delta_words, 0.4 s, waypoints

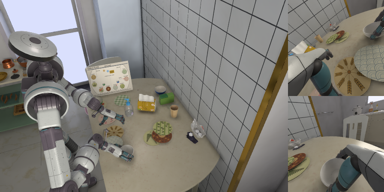R -194 1392 1034, 49 76 42, 65 0 -76, 108, tips 21 -6 153, 30 123 155, 6 121 154. L -325 1378 1310, -1 100 0, -100 -1 -8, 119, tips 22 37 137, 30 -152 138, 6 -153 139. Base. Camera 1441, -3 64 77, 100 4 0

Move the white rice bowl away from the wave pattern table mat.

R right 1 up 40 near 18 cw 3 close 15t501519503i500488502m500493500 L right 0t500500501i500501500m500500500 B500500500
